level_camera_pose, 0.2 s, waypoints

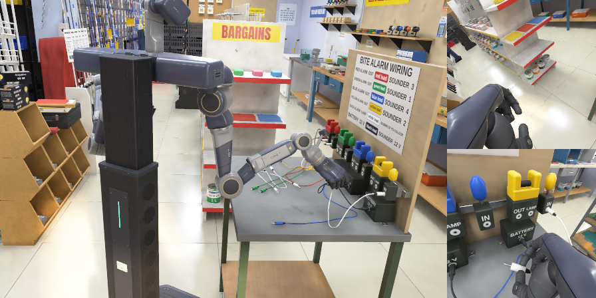R 457 570 1265, 32 87 38, 74 2 -67, 0, tips 17 35 106, 19 56 108, 6 44 64, -10 43 57, -22 41 52. L -427 478 1737, 25 97 -8, -29 -1 -96, 8, tips 18 -31 106, 18 -64 108, 6 -43 74, -10 -40 66, -21 -39 60. Base. Camera 661, 2 33 94, 100 -5 0
R614643566532587538574502433000t500500500i500500500m500500500r500500500l500500500 L393620684525597492471499404008t500500500i500500500m500500500r500500500l500500500 B500500500

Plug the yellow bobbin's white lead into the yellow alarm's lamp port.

R616633563537587534562504422001t502511494i502489493m500501499l500499501 L393619684525597493471500404008m500499500
